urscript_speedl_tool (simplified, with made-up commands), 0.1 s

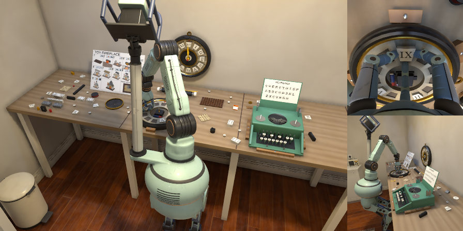R -199 1037 1460, -7 100 3, 71 3 70, 30, tips 0 -24 147, 23 15 148, -14 8 144. Base. Camera 1858, -1 60 80, 100 2 0

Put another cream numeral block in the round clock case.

speedl(in_tool([-0.008, 0.004, 0.004, 0.00, 0.00, 0.00]), a=5)
rq_move(228)
set_thumb([0.000, 0.000, 0.000])
set_index([0.000, 0.000, 0.000])
set_middle([0.000, 0.000, 0.000])
set_base([0.000, 0.000, 0.00])
